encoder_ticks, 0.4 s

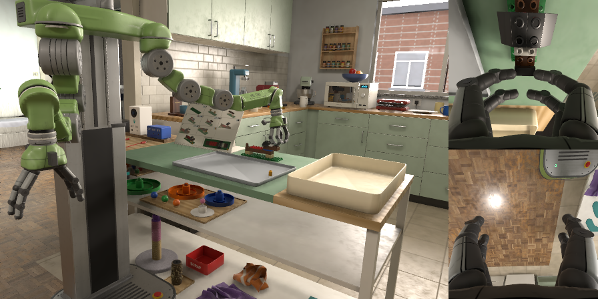R joints 36 -36 84 70 108 162 -18, 353 -394 97, 0 0 -100, 0 100 0, 126, tips 18 -74 147, 18 74 147, -18 74 147, -18 -74 147. L joints 66 50 14 36 151 117 -11, 381 749 84, 20 1 -98, -3 100 0, 25, tips 18 23 131, 18 -19 131, -18 -15 129, -18 14 129. Torso joints 675. Base. Camera 1162 -743 407, -59 78 -21, 79 61 3
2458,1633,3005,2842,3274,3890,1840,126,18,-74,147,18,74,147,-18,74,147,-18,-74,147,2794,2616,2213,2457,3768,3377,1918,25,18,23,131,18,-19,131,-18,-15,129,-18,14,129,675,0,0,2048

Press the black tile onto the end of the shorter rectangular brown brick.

2458,1633,3005,2842,3273,3890,1840,126,18,-74,147,18,74,147,-18,74,147,-18,-74,147,2794,2619,2203,2454,3776,3363,1924,10,18,19,130,18,-14,129,-18,-15,129,-18,14,129,675,0,0,2048
